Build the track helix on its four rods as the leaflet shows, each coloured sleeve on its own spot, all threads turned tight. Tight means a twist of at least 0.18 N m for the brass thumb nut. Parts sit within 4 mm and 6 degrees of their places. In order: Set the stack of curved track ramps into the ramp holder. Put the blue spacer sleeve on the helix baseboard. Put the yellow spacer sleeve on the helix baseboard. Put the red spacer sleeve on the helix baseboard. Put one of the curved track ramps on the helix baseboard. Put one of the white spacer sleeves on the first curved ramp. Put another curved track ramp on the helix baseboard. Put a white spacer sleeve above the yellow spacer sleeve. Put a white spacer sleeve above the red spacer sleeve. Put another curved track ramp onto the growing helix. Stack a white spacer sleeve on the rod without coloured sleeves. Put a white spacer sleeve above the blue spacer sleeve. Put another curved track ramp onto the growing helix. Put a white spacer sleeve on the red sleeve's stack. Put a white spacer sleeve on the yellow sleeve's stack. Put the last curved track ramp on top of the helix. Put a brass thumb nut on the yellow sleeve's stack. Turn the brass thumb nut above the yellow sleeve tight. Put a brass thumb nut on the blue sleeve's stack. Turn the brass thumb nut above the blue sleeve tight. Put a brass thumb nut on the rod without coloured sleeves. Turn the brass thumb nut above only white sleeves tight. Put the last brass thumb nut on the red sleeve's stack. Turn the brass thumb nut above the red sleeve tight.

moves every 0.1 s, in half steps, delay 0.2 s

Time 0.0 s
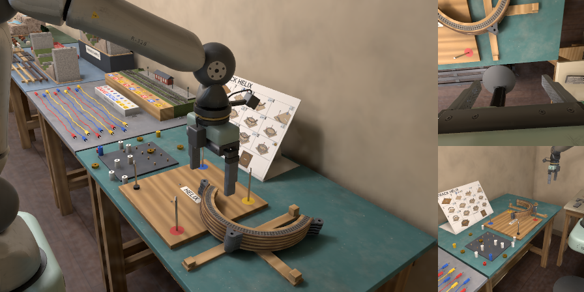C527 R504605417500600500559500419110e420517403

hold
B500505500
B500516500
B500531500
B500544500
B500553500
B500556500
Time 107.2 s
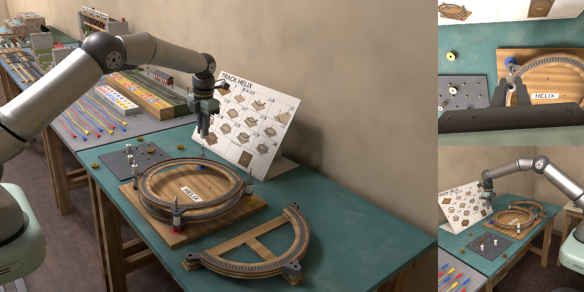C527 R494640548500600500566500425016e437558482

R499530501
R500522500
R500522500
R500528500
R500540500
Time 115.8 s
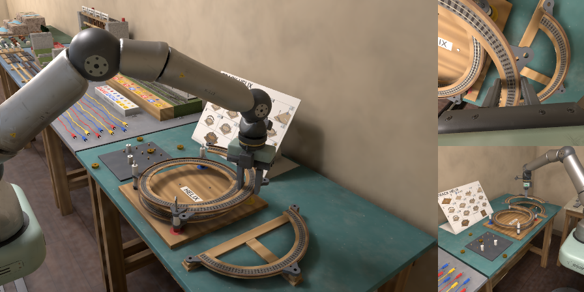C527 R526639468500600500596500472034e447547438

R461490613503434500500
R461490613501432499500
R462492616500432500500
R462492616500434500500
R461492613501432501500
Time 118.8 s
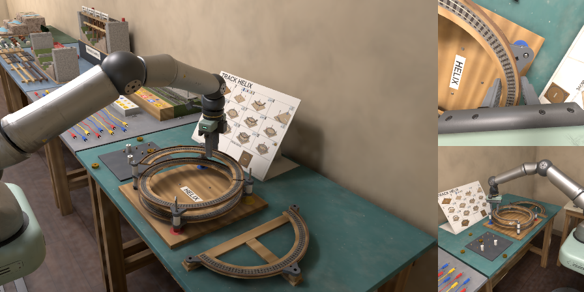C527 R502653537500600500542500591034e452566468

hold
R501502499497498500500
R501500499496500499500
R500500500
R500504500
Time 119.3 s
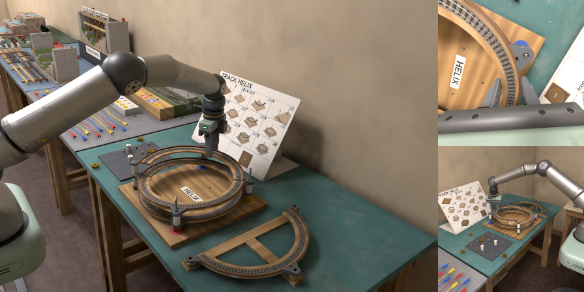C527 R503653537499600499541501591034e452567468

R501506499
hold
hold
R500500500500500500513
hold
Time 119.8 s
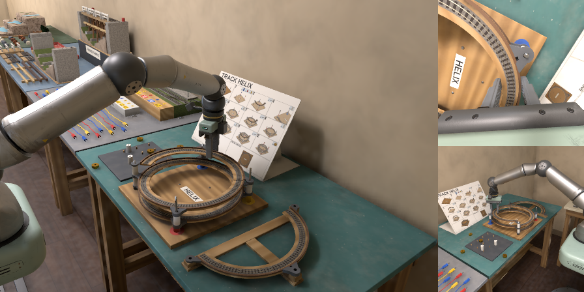C527 R503654536500600498542502591034e452567469

hold
hold
R499490501
R499470501
R485458508500512500500
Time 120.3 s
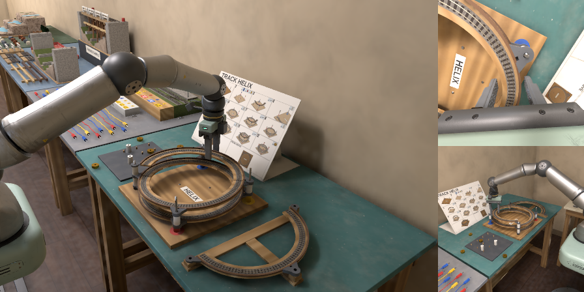C527 R503654536500600498542502591047e452567469

R463462518500534500500
R434476532500558500490
R409488542500580500500
R394498550500592500500
R390504552500596500500
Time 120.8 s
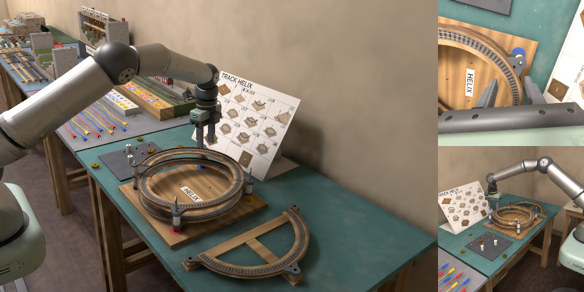C527 R492645542499600499569501572037e443557472

R391510553500596500500
R390514552500598500500
R390518552500598500500
R391520553500598500500
R391520553500598500500
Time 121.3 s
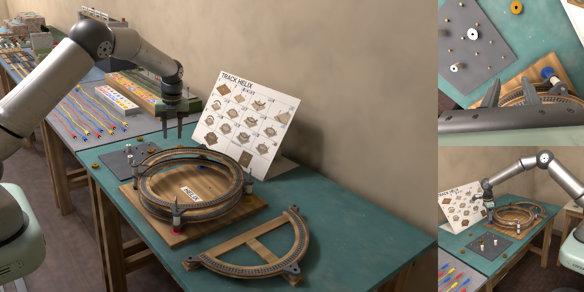C527 R462648556499600500599501489037e426549484

R391520550500598500500
R395520549499592499500
R405520547499586499500
R427522537501566499500
R456530520501540499500
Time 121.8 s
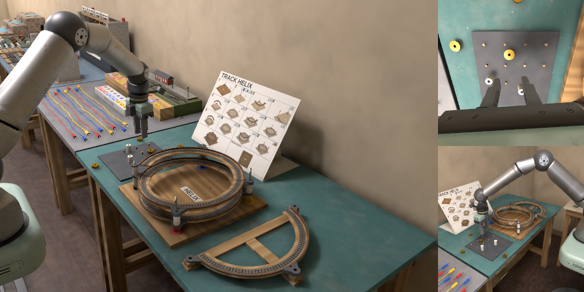C527 R435653569499600500560500420037e410549495

R481528507500518500500
hold
hold
hold
hold
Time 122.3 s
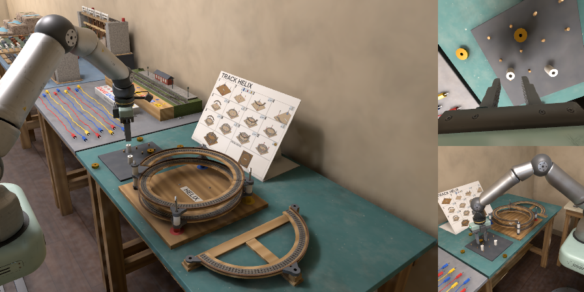C527 R424659575500600500528500404037e402552501

R500516500
R499532501
R499542501
R499540501
R500534500
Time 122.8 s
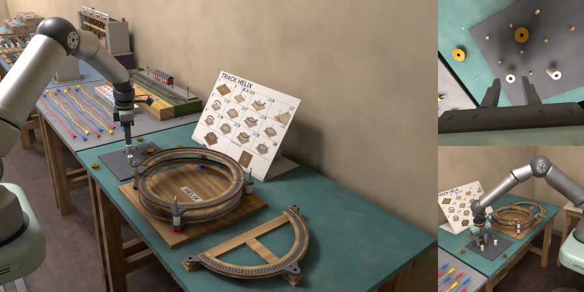C527 R424665575500600500529500404037e403555503

R500526500
R500514500
hold
hold
R500500500500502500463
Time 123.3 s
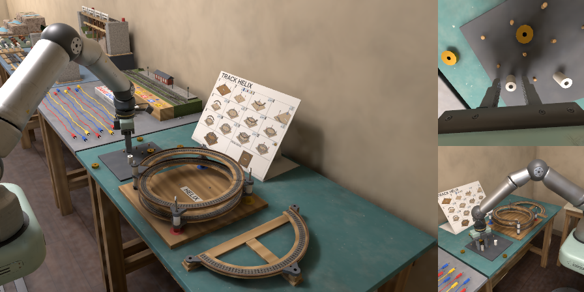C527 R424670575500600500529500404037e404558505

hold
hold
hold
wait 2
R500478500
R500454500
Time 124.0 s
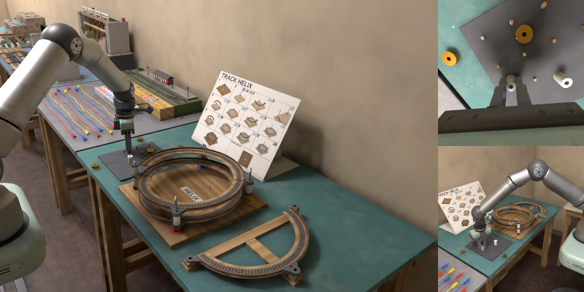C527 R424670575500600500528500404016e403558505

R501430499e503466473
R504418496e502460467
R514422472e502452459
R525438447e503448449
R542458420
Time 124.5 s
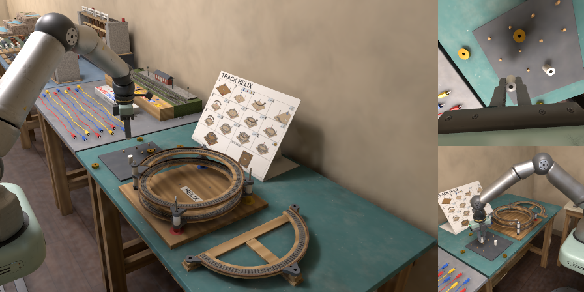C527 R425652573500600500528500404016e403548497

R551474401
R555480393
R555484393
R553484392
R555484393
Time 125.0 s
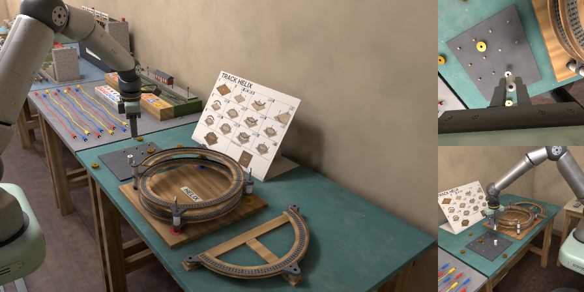C527 R437645549500600501528500404016e405536483

R556484392
R556484392
R555482393
R555484393
R555484393
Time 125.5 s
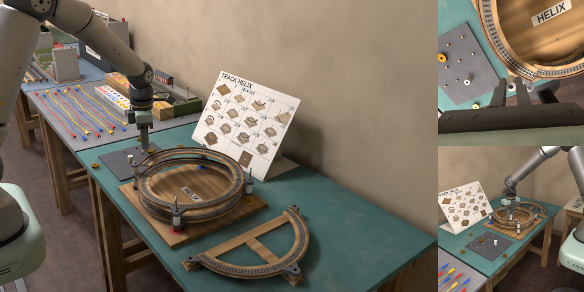C527 R452640519500600500528500404016e407527465

R555484393
R556484392
R555484393
R555482393
R553484395
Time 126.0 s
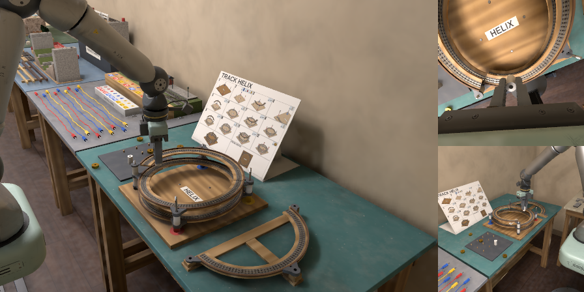C527 R468635486500600500528500404016e407522449

R552488399
R546492409
R532506437
R518518465
R508516485
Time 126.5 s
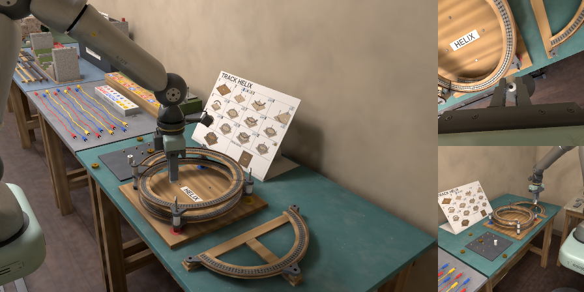C527 R480633461500600500528500404016e410522441

R501506496500500500500
hold
hold
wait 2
R500514503
R500528503
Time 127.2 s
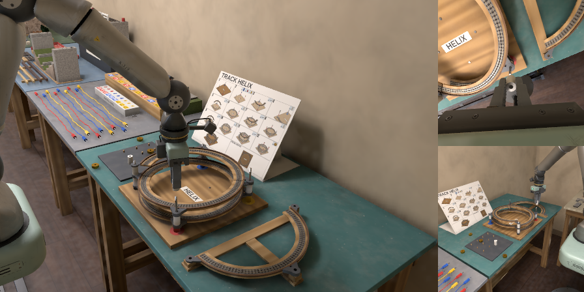C527 R481635459500600500528500404016e411522441

R499528501
R499522501
R500522500
R500526500
R499538499
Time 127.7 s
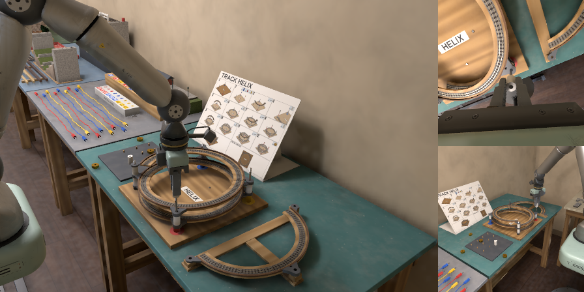C527 R481642460500600500528500404016e415524443

R500548500
R501542501
R500526500
R500512500
hold
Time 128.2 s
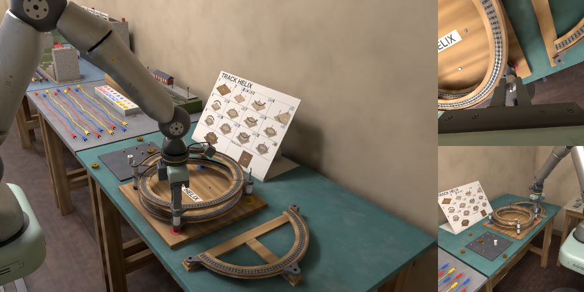C527 R481652460500600500528500404016e421527445

hold
R500500500500500500520
hold
hold
hold
R500496500
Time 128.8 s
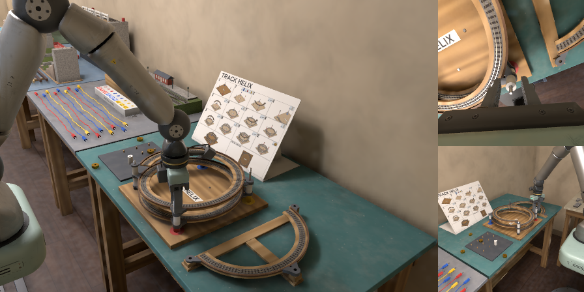C527 R481653460500600500528500404036e421528445

R500478500
R497456503
R484446524500498500500
R472450550500498500503
R458468578
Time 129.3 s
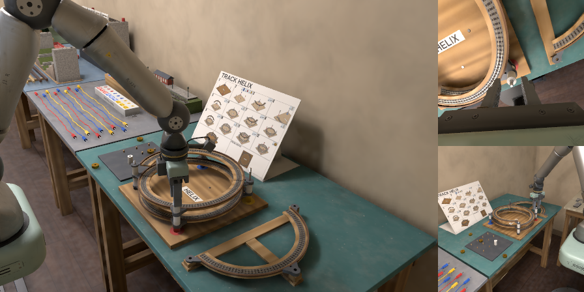C527 R480646460500600500528500404036e418526444

R446486600500498500500
R440498607499496501500
R440502607
R441506608501498501500
R441508608501496501500
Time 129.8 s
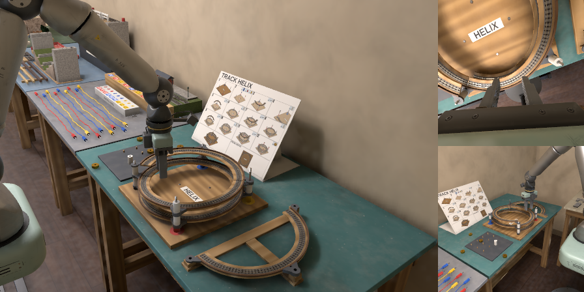C527 R467640485500600499531499405039e409523449

R440508607500496500500
R440508607
R440508607501498499500
R440510607501496501500
R440508607501496501500
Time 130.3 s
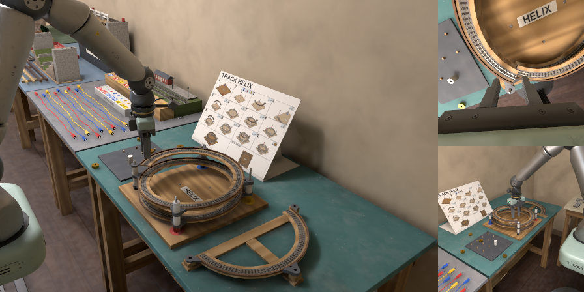C527 R451642515500600499533499406039e406525461

R441508608
R443510604500498500500
R447516592500496500500
R462538570
R474558547
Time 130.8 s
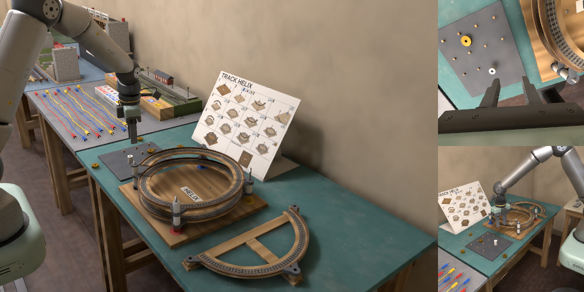C527 R434646547500600499536500407039e404534480

R489562522
R496550507
R500526500
R500508500
hold
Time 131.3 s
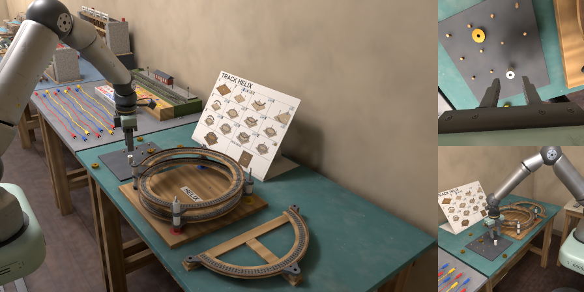C527 R430659553500600499536500407039e405541489

hold
R500516500
R499532501
R499540501
R499538501
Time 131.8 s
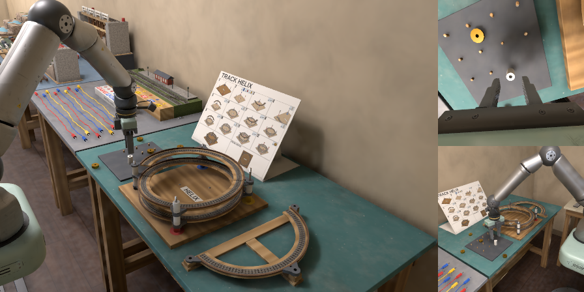C527 R430661553500600500536500407039e406542490

R499534499
R500526500
R500514500
hold
R500500500
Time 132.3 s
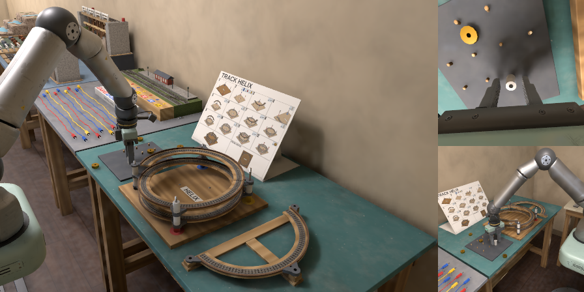C527 R430670553500600500536500407039e407547494

R500500500500500500461
hold
hold
hold
hold
hold
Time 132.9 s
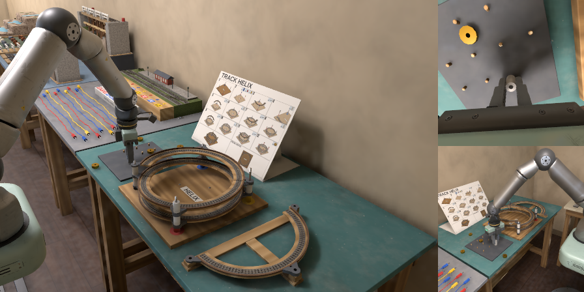C527 R430670553500600500536500407016e407547494

R500478500
R500456500
R499436499
R501424499e493464462
R512420492
R529428486
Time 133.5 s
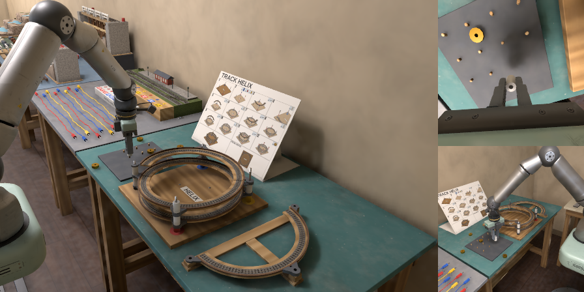C527 R430657553500600500536500407016e405541488

R555446471
R582464455
R597478447
R599484446
R600484447
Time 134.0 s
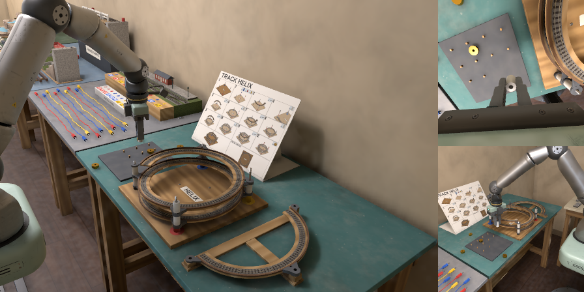C527 R447644544499600500536500407016e410535478

R600484447
R600484444
R602484446
R602484446
R599486446
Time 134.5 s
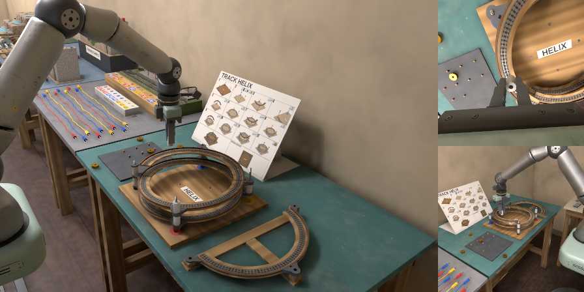C527 R472640530499600500536500407016e418536472

R599484446
R600484447
R602484446
R600484444
R599486446
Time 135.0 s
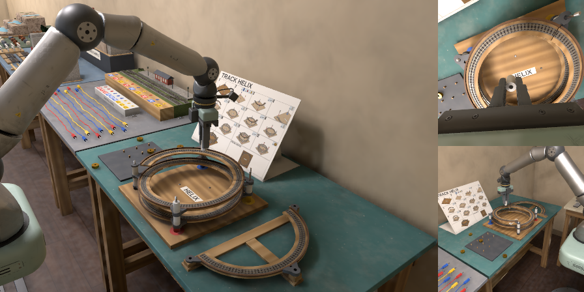C527 R499635515499600500536500407016e430541467

R597486447
R592488451
R581494457
R556508470
R530520484
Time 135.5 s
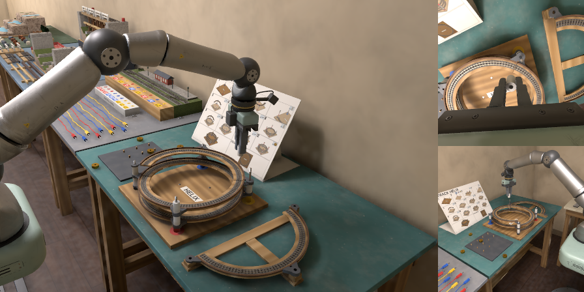C527 R528631499499600500536500407016e448556461

R512514495
hold
hold
R500500500
R500502500
R499514501
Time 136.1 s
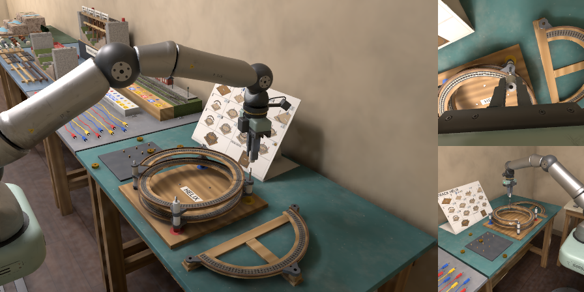C527 R532634497500600500536500407016e451560461

R499526501
R499528501
R500522500
R500522500
R500524500
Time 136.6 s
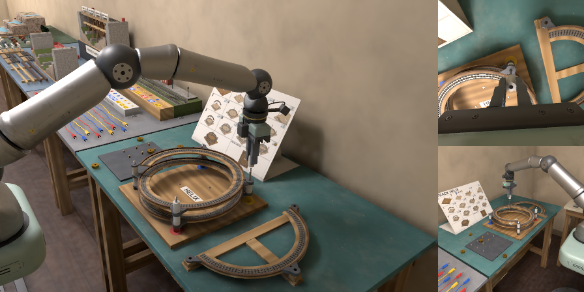C527 R532638497500600500536500407016e451561461

R500534500
R500542500
R499550499
R500546500
R500510500
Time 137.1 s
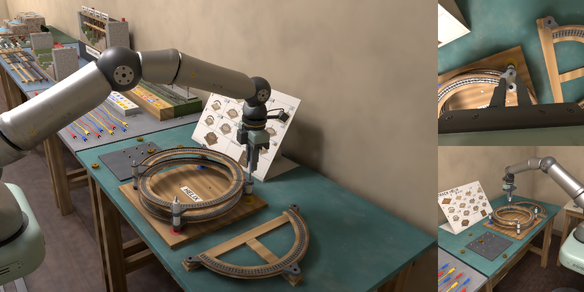C527 R532644497500600500536500407016e452563462

hold
hold
hold
R500500500500500500520
hold
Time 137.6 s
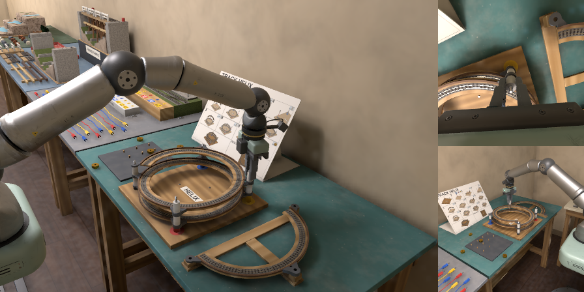C527 R532650497500600500536500407016e453565462

hold
hold
R500488500
R499466499
R502450483
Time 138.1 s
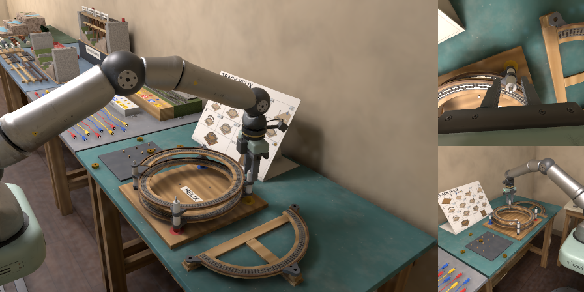C527 R532650497500600500536500407036e453564462

R506448454
R511462424501500501518
R512486399
R516506383
R515518380500502500500
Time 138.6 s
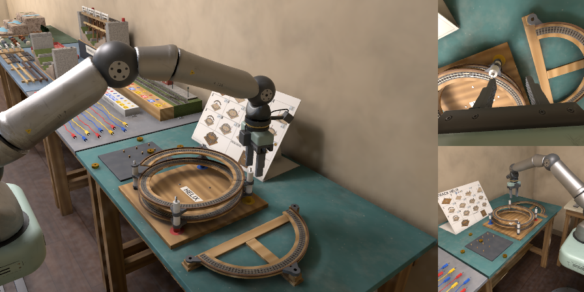C527 R533639485499600500536501407054e451558457

R515524380
R515526380
R513526380
R514528382499502499500
R514528387
